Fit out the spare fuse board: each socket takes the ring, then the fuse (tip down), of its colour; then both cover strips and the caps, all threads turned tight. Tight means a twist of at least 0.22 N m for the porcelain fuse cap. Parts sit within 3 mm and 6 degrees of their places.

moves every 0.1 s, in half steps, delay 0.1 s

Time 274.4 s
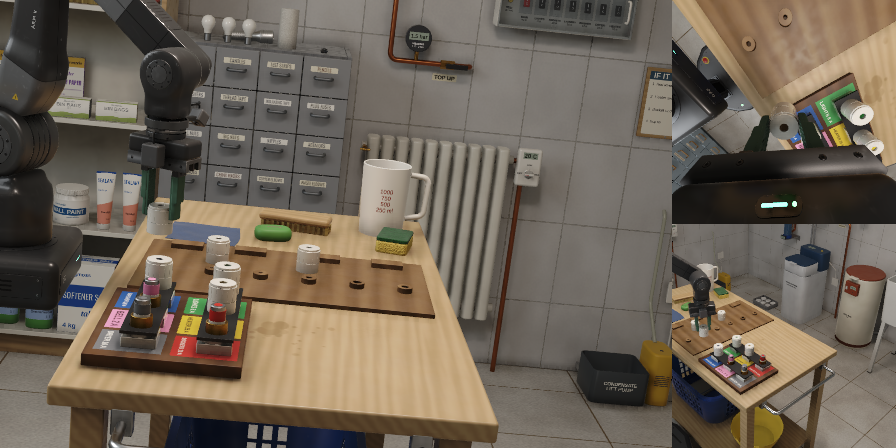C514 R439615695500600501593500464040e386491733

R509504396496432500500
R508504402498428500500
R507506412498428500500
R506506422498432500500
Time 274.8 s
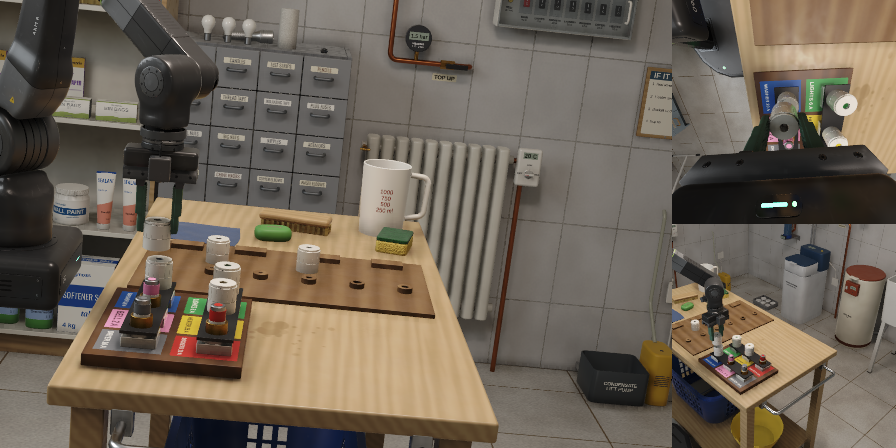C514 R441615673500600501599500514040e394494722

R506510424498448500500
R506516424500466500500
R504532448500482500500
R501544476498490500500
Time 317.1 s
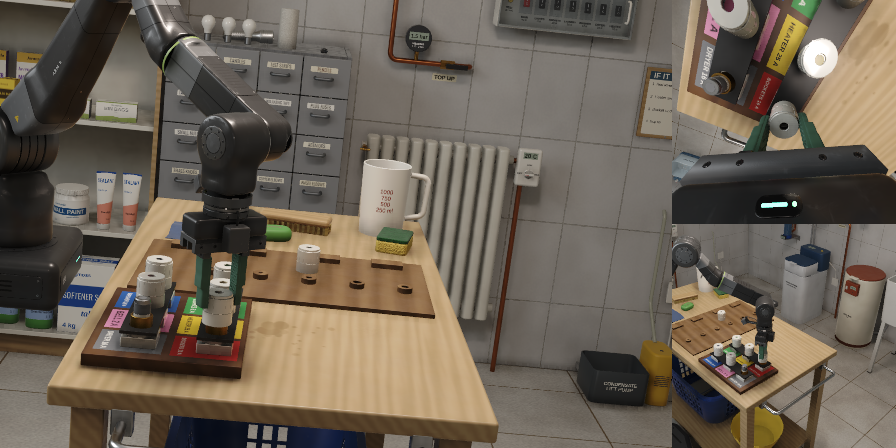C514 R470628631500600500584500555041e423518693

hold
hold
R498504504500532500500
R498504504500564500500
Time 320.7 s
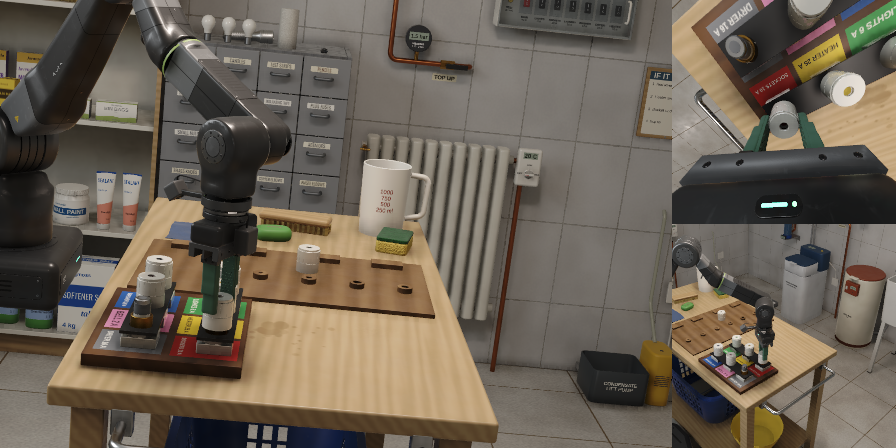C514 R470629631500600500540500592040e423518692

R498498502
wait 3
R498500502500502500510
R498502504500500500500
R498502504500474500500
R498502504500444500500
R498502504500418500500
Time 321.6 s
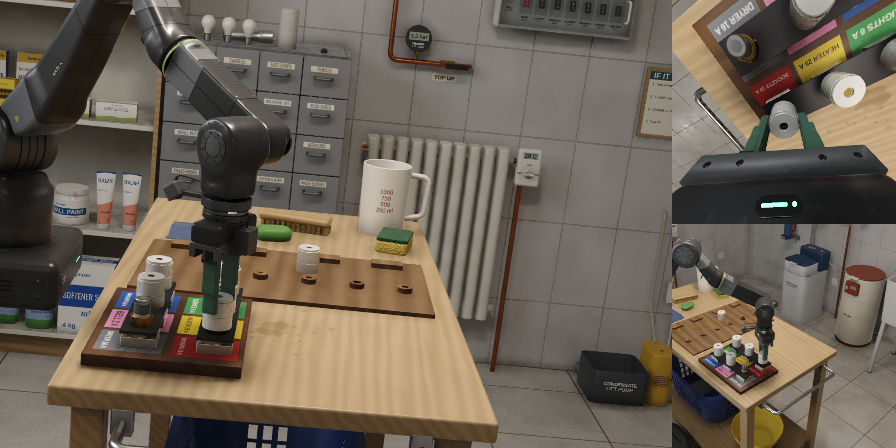C514 R470629631500600500534500594040e423518692

R498500502500402500500
R498498502500396500500
R498496502500396500500
R498496502500396500500
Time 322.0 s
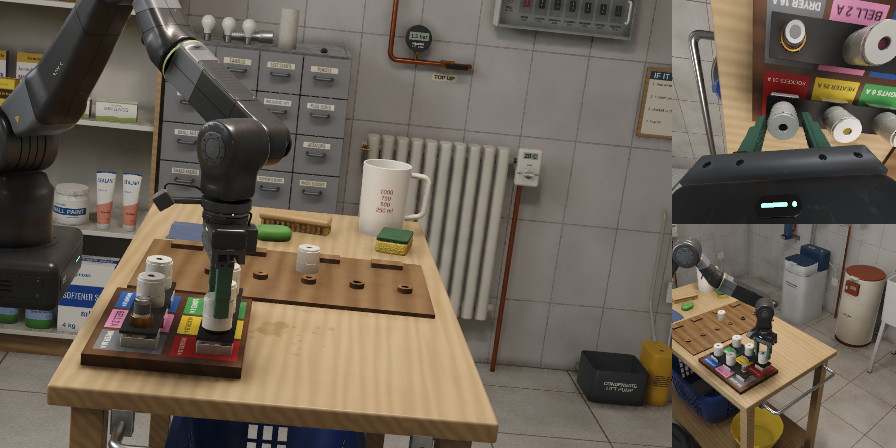C514 R470629631500600500468500595050e423518692

R498498502500396500500
R498498500500396500500
R498498502500396500500
R498498502500396500500
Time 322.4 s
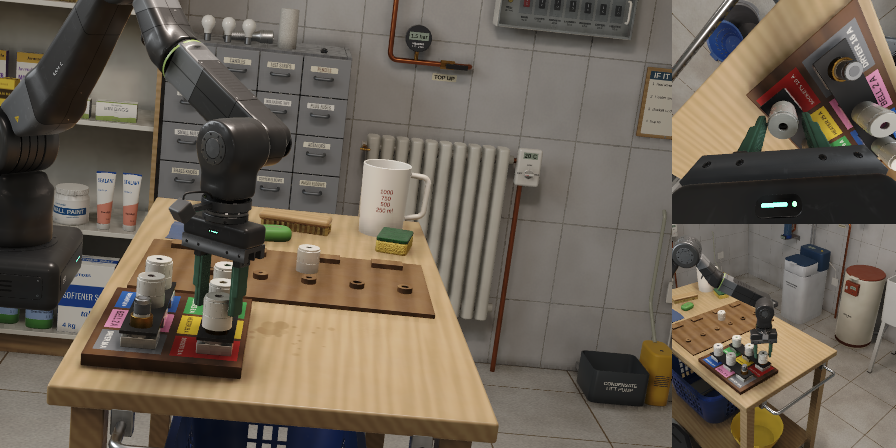C514 R470629631500600500411500546050e423518692

R498498502500396500500
R498496502500396500500
R498498502500396500500
R500498502500396498500
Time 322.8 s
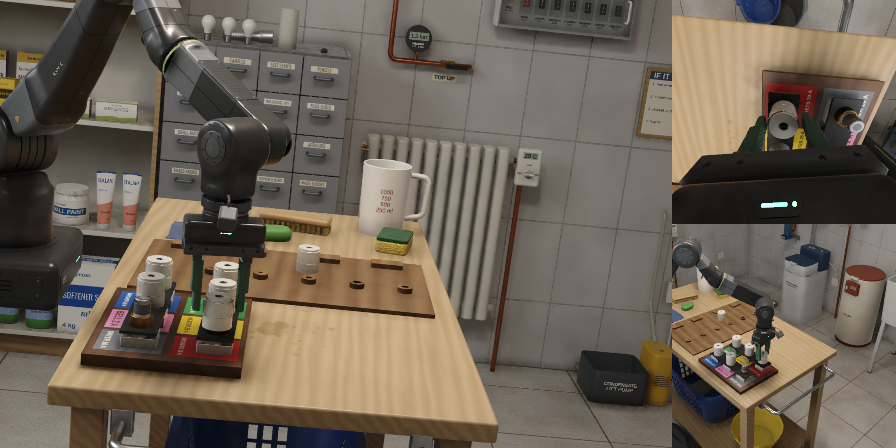C514 R470629631500600500404500471050e423518692

R500498502500396500500
R498496502500398500500
R498498502500396500500
R498498502500396500500
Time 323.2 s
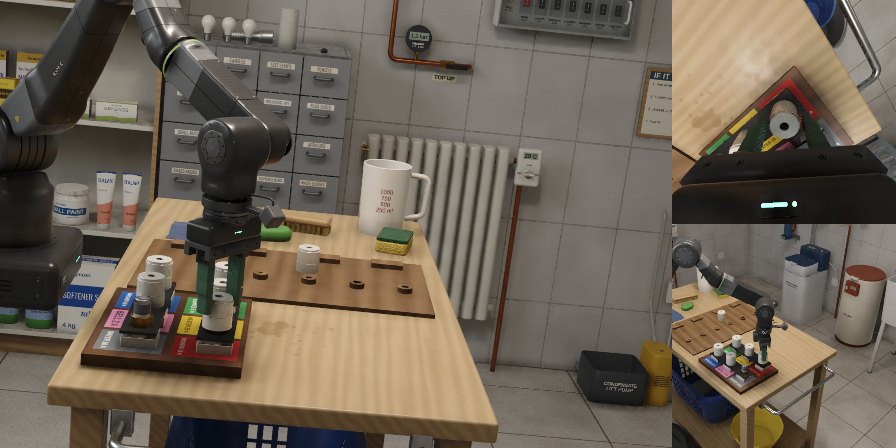C514 R470629631500600500451500413050e423518692

R498498502500396500500
R498498502500396500500
R498498502498396498500
R498498502498396498500
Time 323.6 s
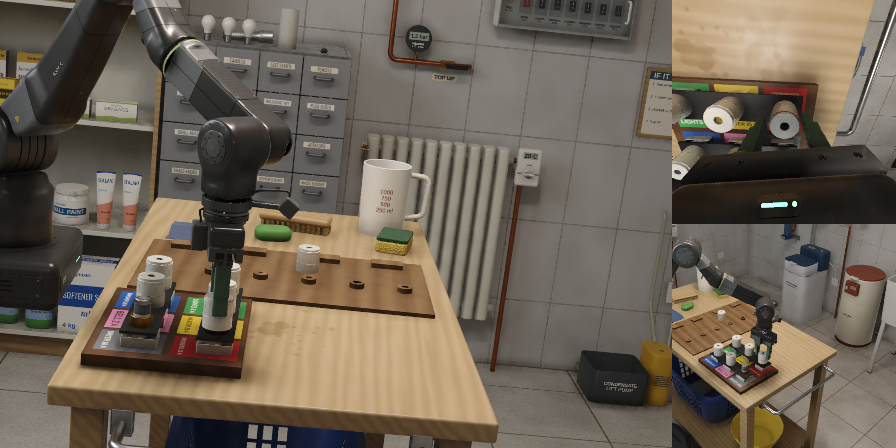C514 R470629631500600500525500403050e423518692

R498496502500398500500
R498496502500410500500
R498498502500426500480
R498498502500458500500
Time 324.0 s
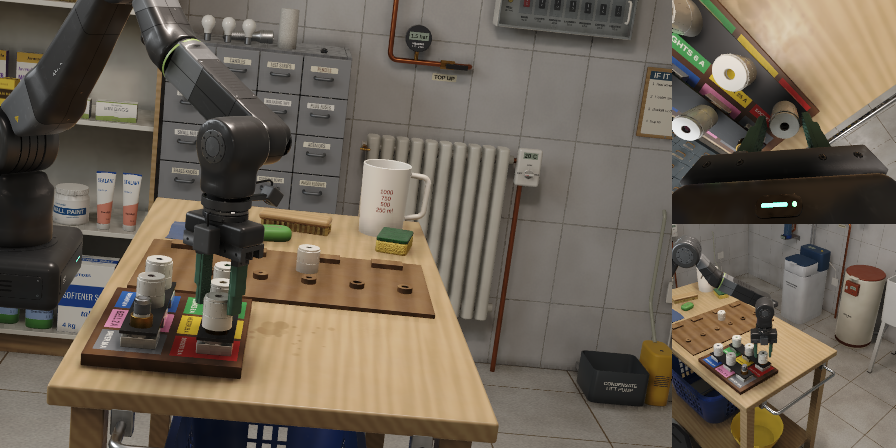C514 R470629631500600500583500444050e423518692

R498498502500488500500
hold
hold
hold
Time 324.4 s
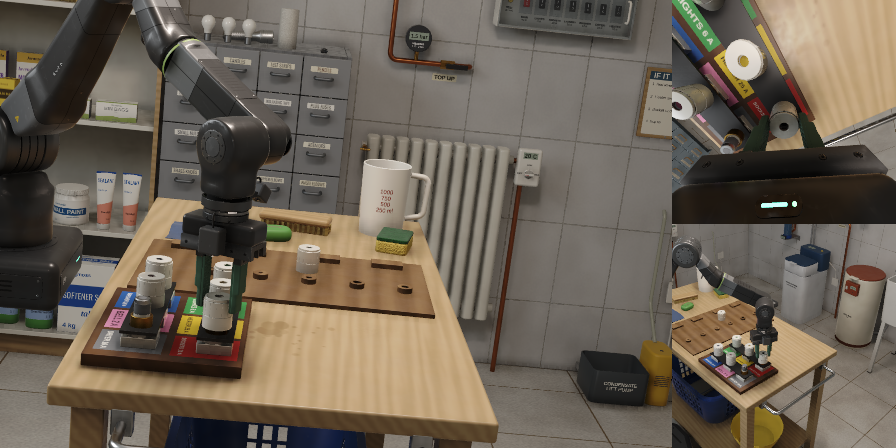C514 R470629631500600500592500460041e423518692

hold
R498498502500530500500
R498498502500562500500
R496498502500586500500
R496498502500598500500
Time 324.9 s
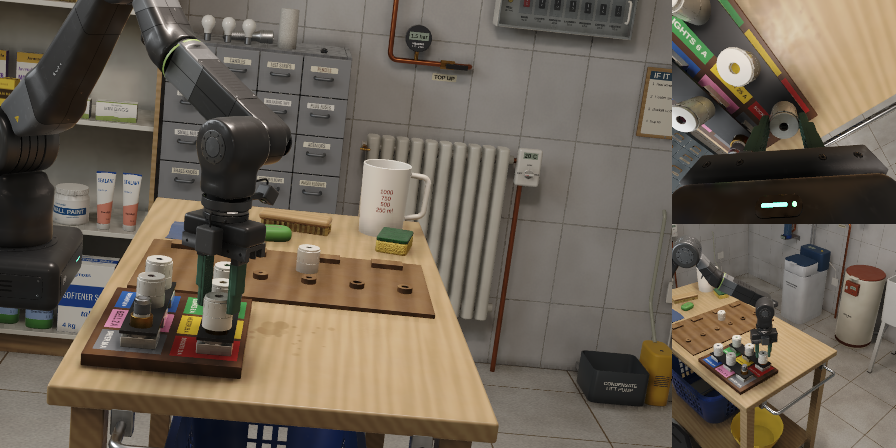C514 R470629631500600500581500442041e423518692

R496498502500602500500
R496498504500602500500
R496498504500604500500
R496498504500604500500
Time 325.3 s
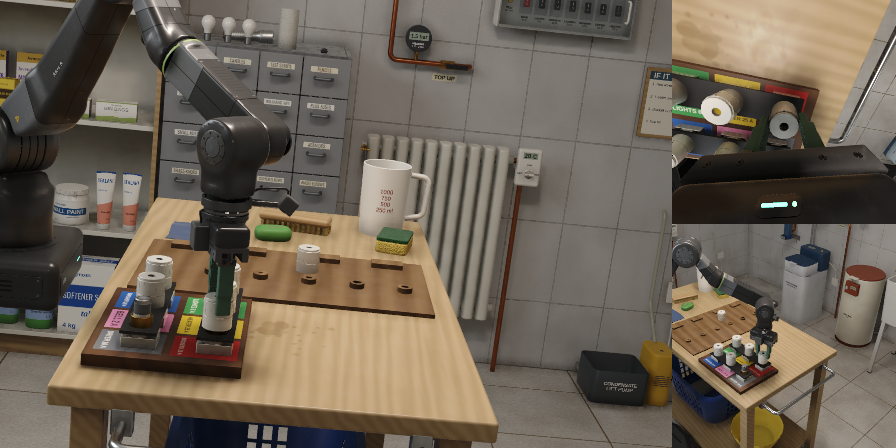C514 R470629631500600500521500402041e423518692

R496498504500604500500
R496498504500604500500
R496498504502602500500
R496498504502602500500
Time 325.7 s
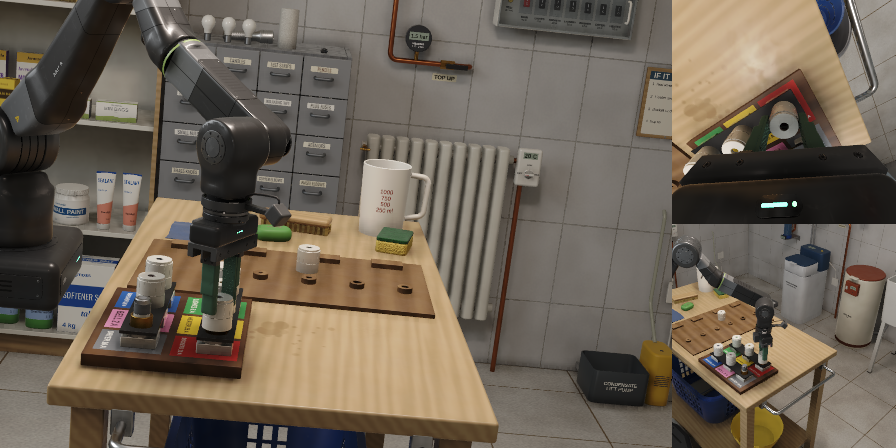C514 R470629631500600500448500415041e423518692

R496498504500604500500
R496498504502604500500
R498498504502604500500
R498498504500604500500
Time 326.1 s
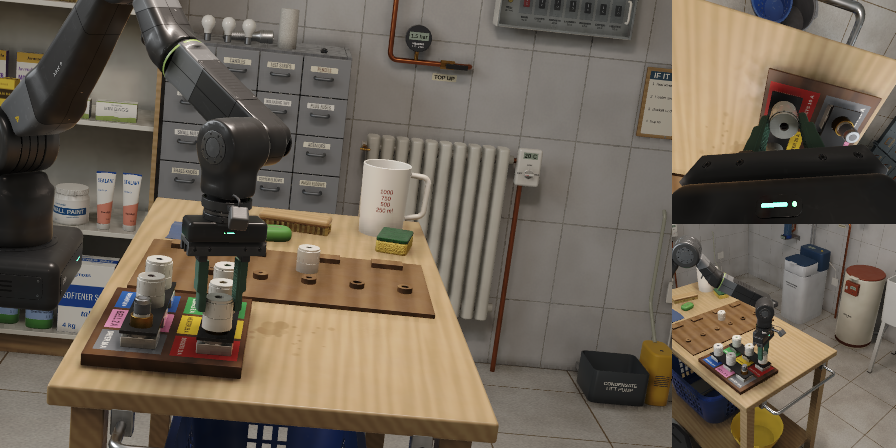C514 R470629631500600500403500474041e423518692

R498498504500604500500
R498498504500602500500
R498498504500602500500
R498498504500604500500
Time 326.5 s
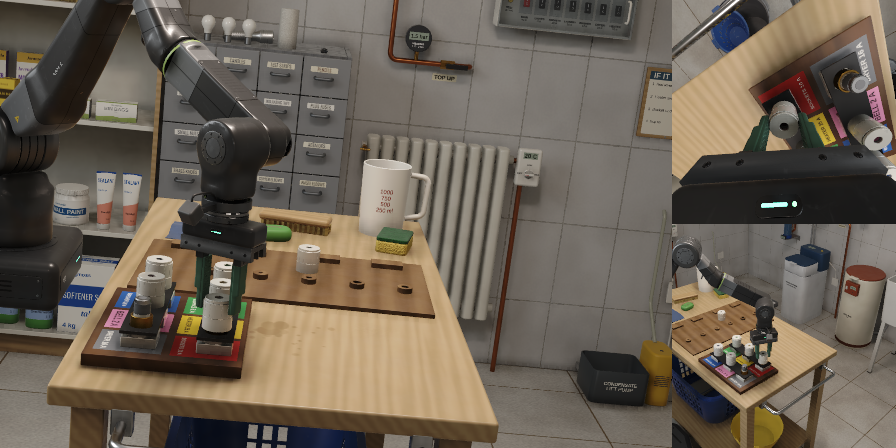C514 R470629631500600500412500548041e423518692

R498498504500604500500
R498498504500604498500
R498498504500604498500
R498498504500602500500
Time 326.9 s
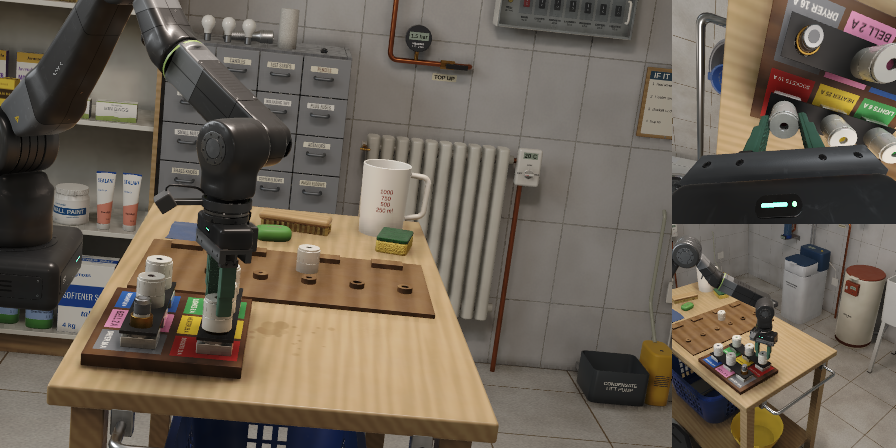C514 R470629631500600500469500595041e423518692

R498498504500590500500
R498498504500574500510
R498498504500546500509
R498498504500514500500
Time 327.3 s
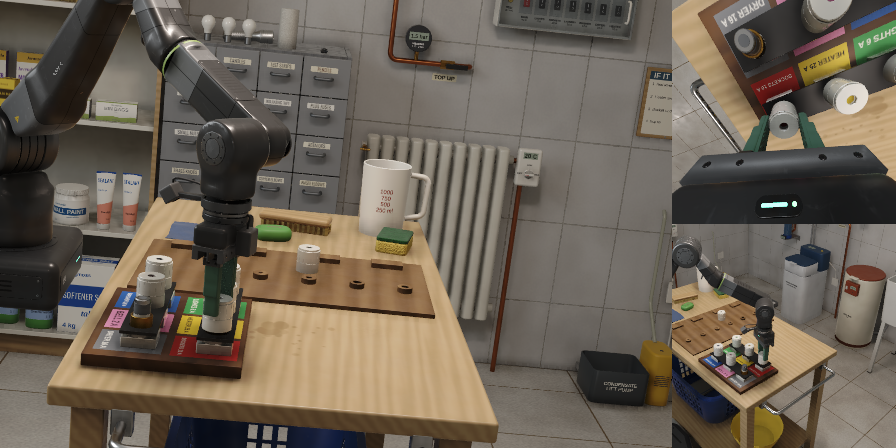C514 R470629631500600500534500594041e423518692

R498498504500476500500
R498498504500442500500
R498498502500416500500
R498498500500402500500
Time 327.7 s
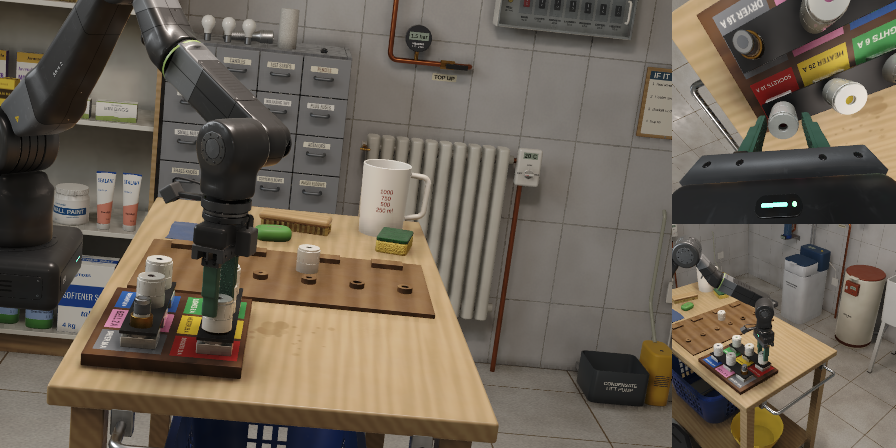C514 R470629631500600500522500597050e423518692

R498498500500398500500
R498498502500396500500
R498498502500396500500
R500498502500396500500
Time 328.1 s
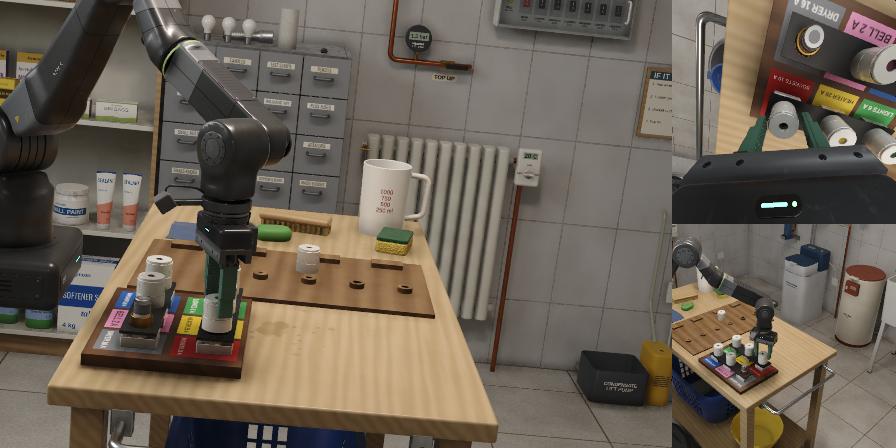C514 R470629631500600500451500587050e423518692

R500498502500396500500
R498498502500396500500
R498498502500396500500
R498498502500396500500
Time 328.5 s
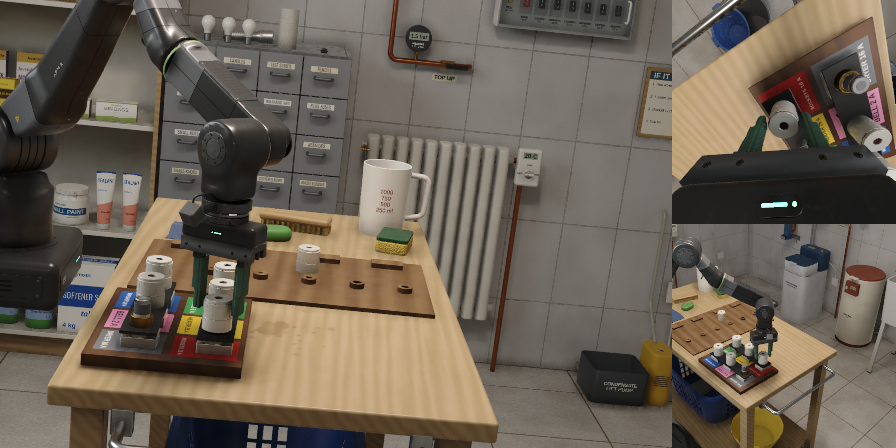C514 R470629631500600500404500529050e423518692

R498498502500396500500
R498498502500396500500
R498498502500396500500
R498498502500396500500
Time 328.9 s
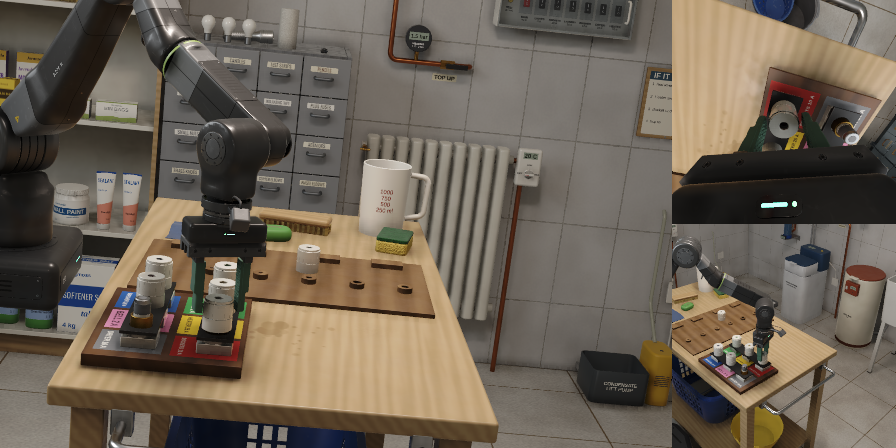C514 R470629631500600500411500454050e423518692

R498498502500398500500
R498498502500398500500
R498498502500396500500
R498498502500396500500
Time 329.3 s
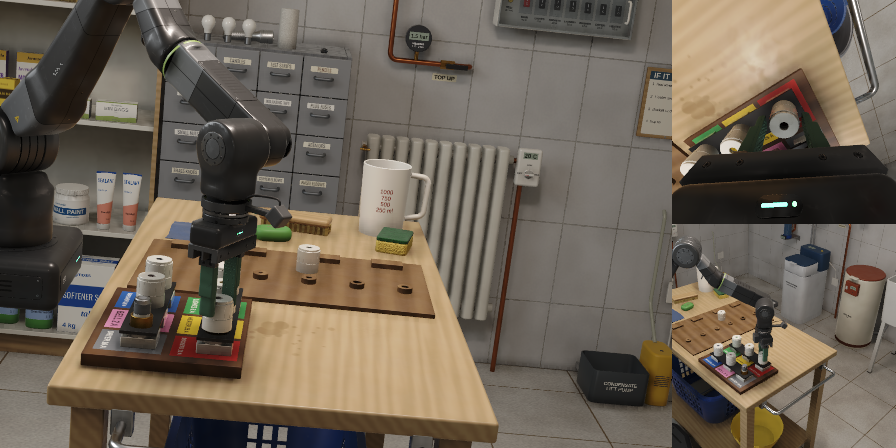C514 R470629631500600500467500405050e423518692

R498498502500396500500
R498498502500396500500
R498498502500396498500
R498498502500398498500
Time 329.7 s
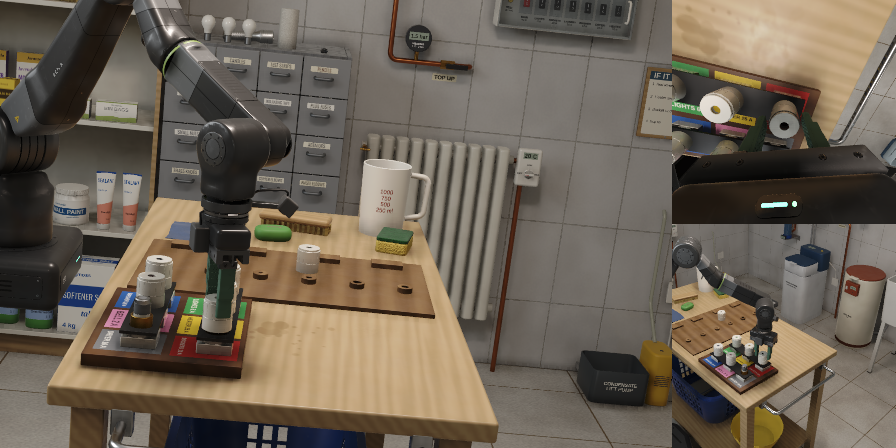C514 R470629631500600500542500409050e423518692

R498498502498408500500
R500498502498426500481
R500498502500458500500
R498498502500488500500
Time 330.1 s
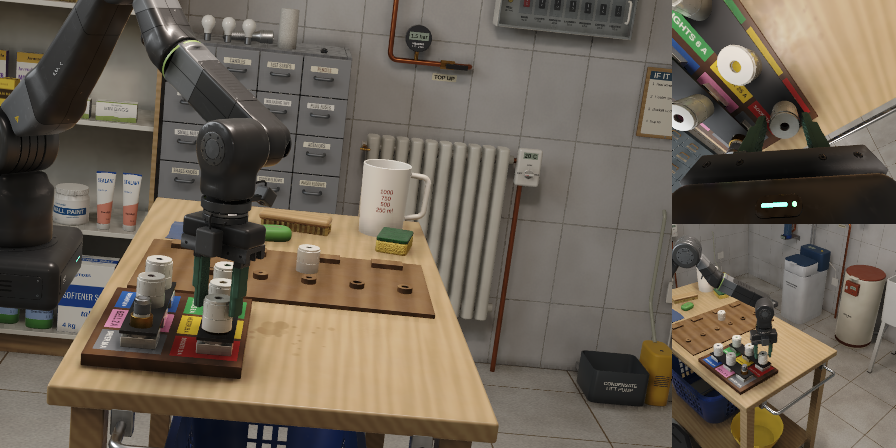C514 R470629631500600500589500455050e423518692

hold
hold
hold
hold
R498498502500530500500
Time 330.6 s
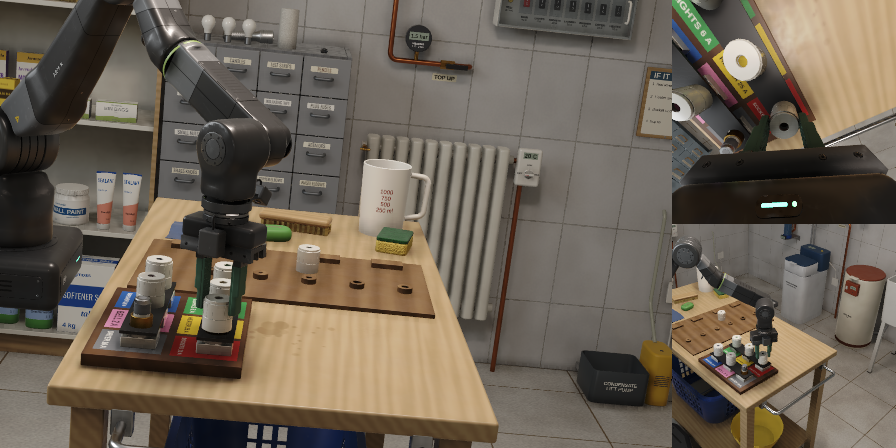C514 R470629631500600500592500460041e423518692

R498498502500562500500
R498498504500584500500
R498498504500596500500
R498498504500602500500
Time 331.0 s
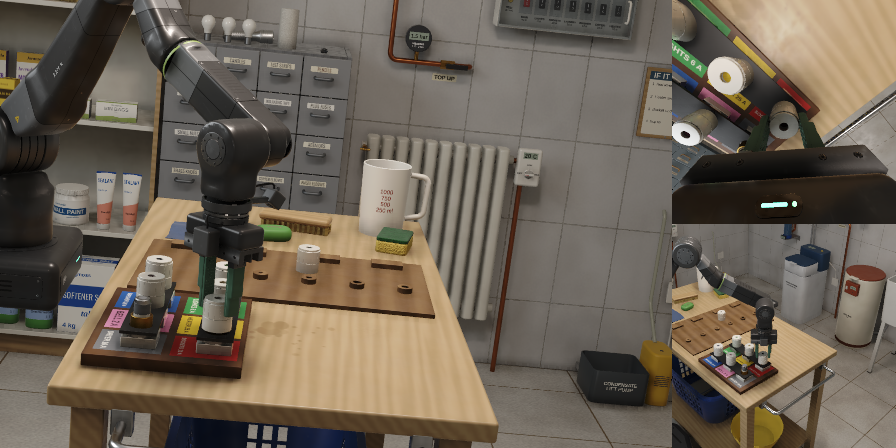C514 R470629631500600500570500429041e423518692

R496498504500604500500
R496498504500604500500
R496498504500604500500
R496498504500602500500
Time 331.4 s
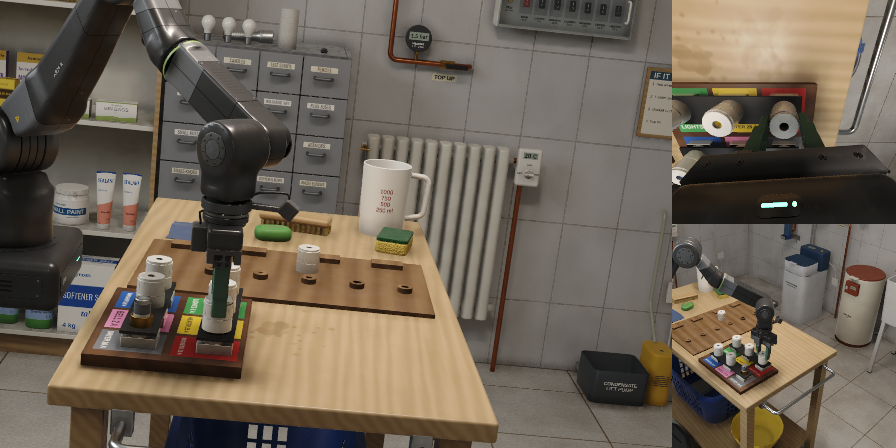C514 R470630631500600500502500400041e423518692

R496498504500602500500
R498498504500604500500
R498498504500604500500
R498498504500602500500
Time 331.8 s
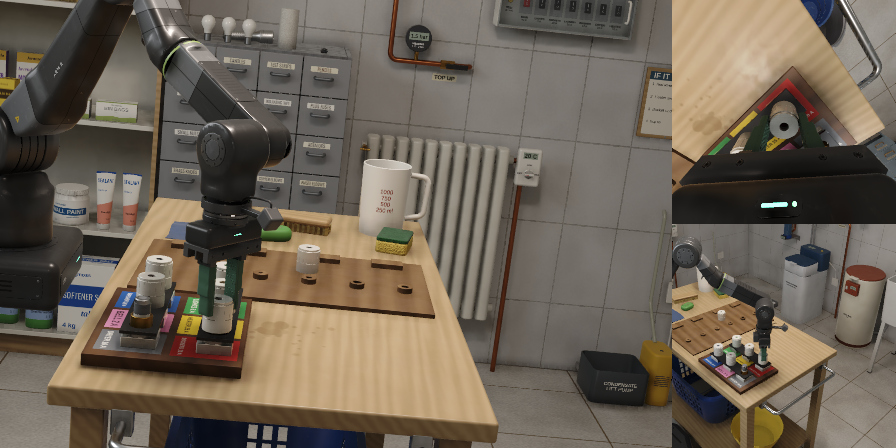C514 R470630631500600500432500426041e423518692

R498498504500602500500
R498498504500604500500
R498498504500604500500
R498498504500602500500
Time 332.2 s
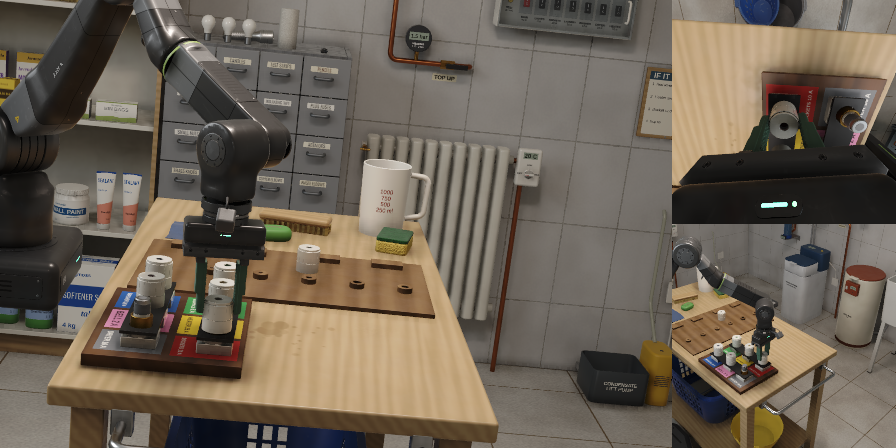C514 R470630631500600500400500493041e423518692

R498498504500602500500
R498498504500604500500
R498498504500604500500
R498498504500604500500
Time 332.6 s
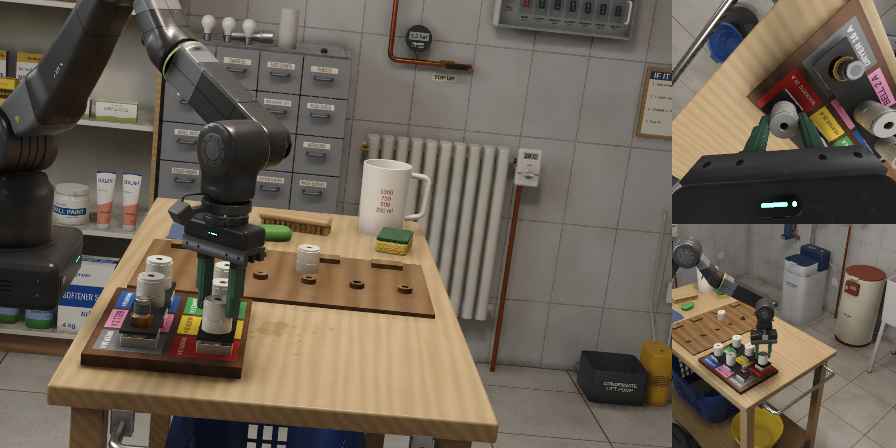C514 R470630631500600500423500564041e423518692

R498498504500602500500
R498498504500602500500
R498498504500602500500
R498498504500592500500
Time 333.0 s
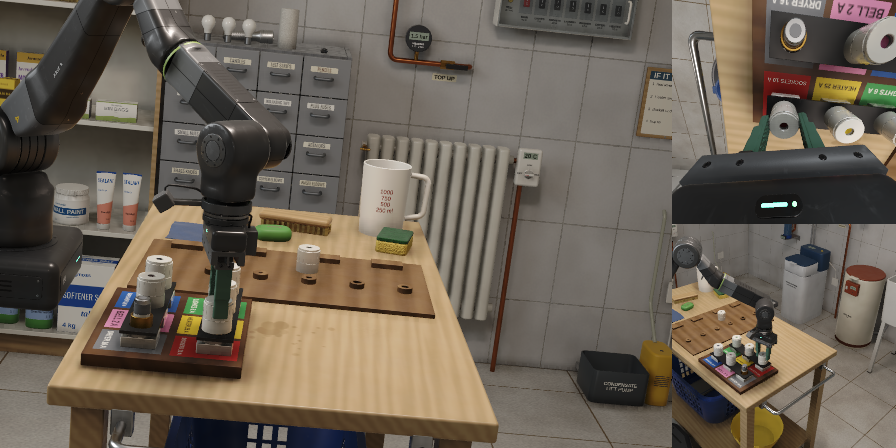C514 R470630631500600500488500599041e424519692

R498498504500574500510
R498498504500546500500
R498498504500514500500
R498496502500476500500
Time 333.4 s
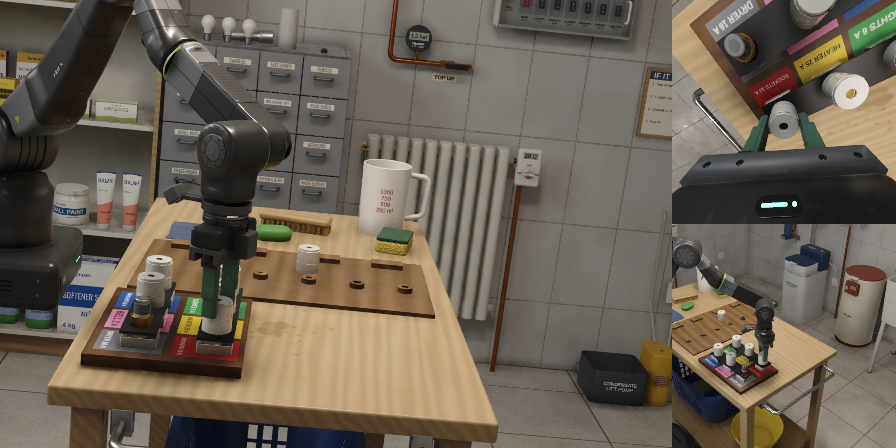C514 R470630631500600500540500591051e424519692

R498498500500442500500
R498498500500416498500
R498498502500402498500
R498498502500398500500
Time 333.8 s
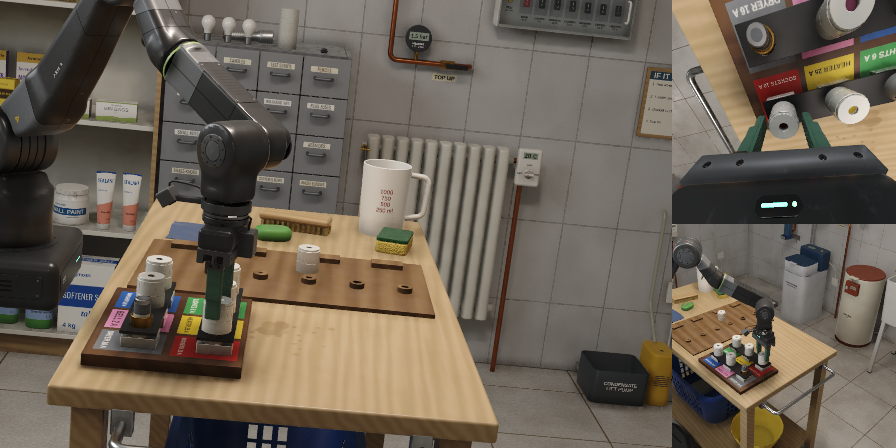C514 R470630631500600500505500600051e424519692

R500498502500396500500
R500498502500396500500
R498498502498396500500
R498498502498396500500
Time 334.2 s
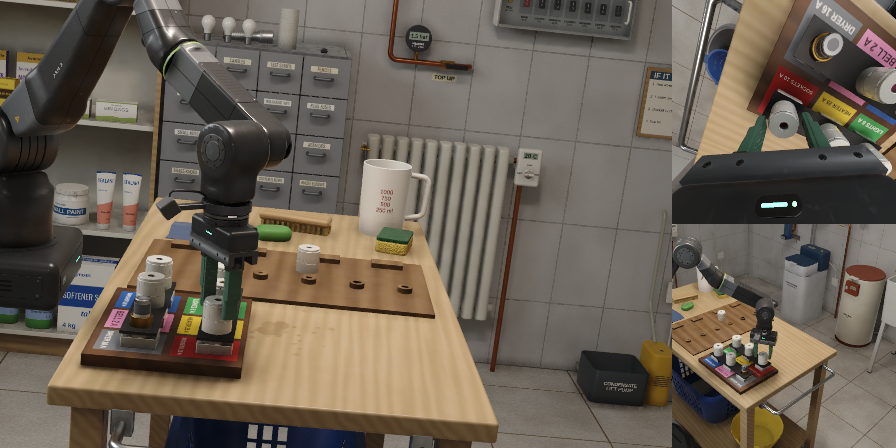C514 R470630631500600500435500576051e424519692

R498498502500396500500
R498498502500396500500
R498498502500396500500
R498498502500396500500
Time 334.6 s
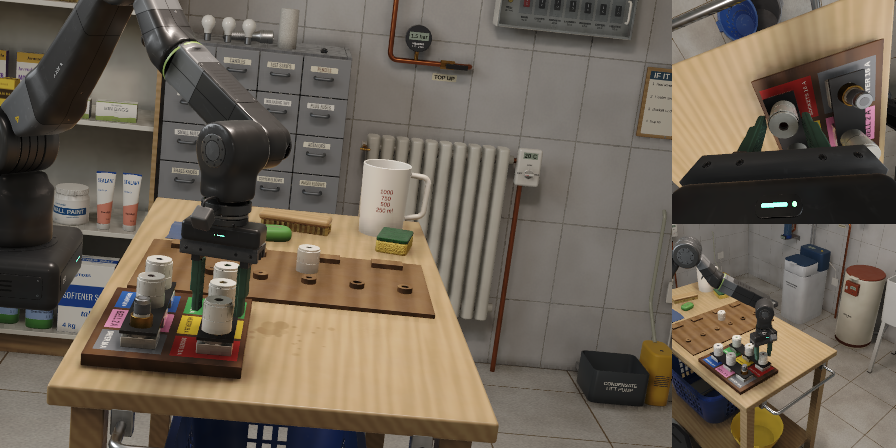C514 R470630631500600500400500510051e424519692

R498498502500396500500
R498498502500396500500
R498498502500396500500
R498498502500396500500
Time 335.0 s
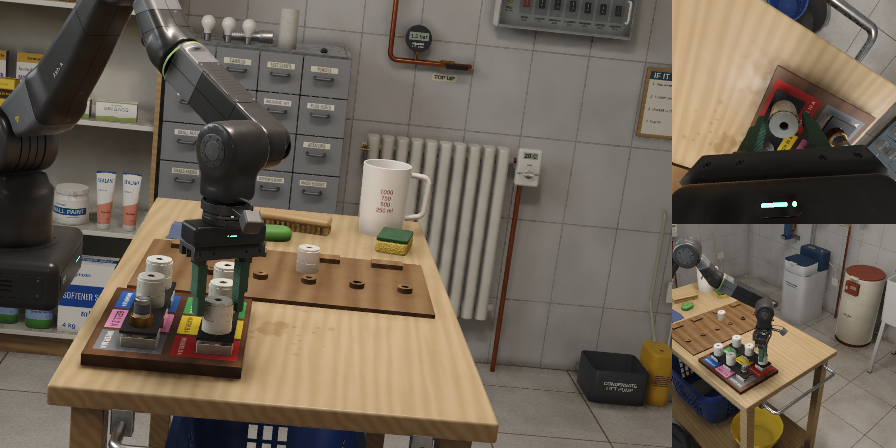C514 R470630631500600500422500438051e423518692

R498498502500396500500
R498498502500396500500
R498498502500396500500
R498498502500396500500
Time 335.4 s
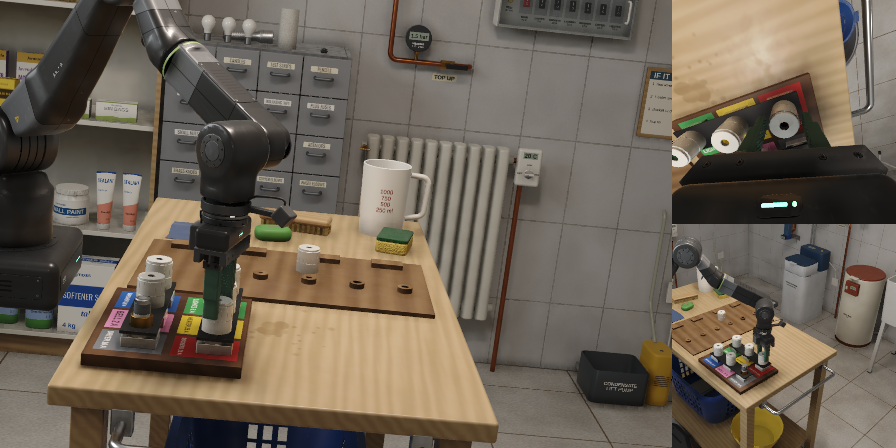C514 R470630631500600500487500401051e424519692

R498498502498396500500
R498498502498396500500
R500498502500400500500
R500498502500410500500
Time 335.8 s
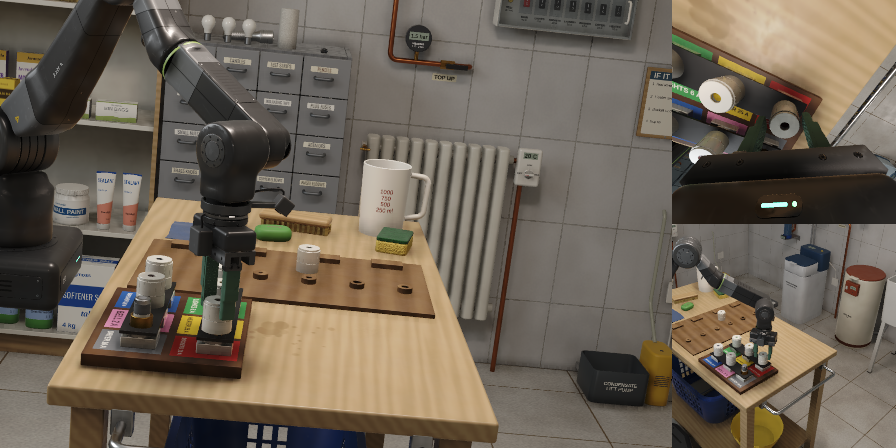C514 R470630631500600500560500420051e424518692

R498498502500426500480
R498496502500458500500
hold
R498498502
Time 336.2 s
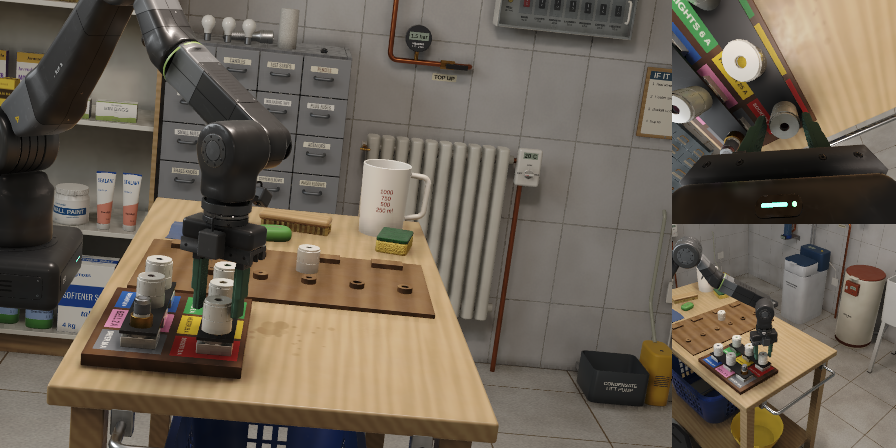C514 R470630631500600500592500460051e424519692

R498500502500502498500
hold
hold
hold
